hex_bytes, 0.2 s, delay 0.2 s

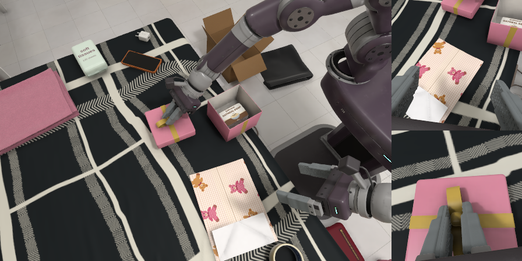R -101 711 398, -60 71 -37, -51 1 86, 17. L 220 557 141, -63 68 39, 68 24 69, 94. Camera 1330, -1 90 44, 100 1 0

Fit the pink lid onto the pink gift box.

8787755CF8378097BBFFF800800800800800800000
